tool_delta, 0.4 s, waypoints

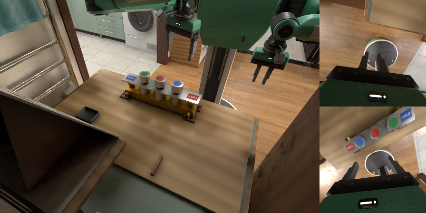R 76 337 629, -1 100 -1, -73 0 68, 90. L 400 442 609, 0 100 0, -90 0 43, 26. Camera 560, 1 70 72, 100 -1 0

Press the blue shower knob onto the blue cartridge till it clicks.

done
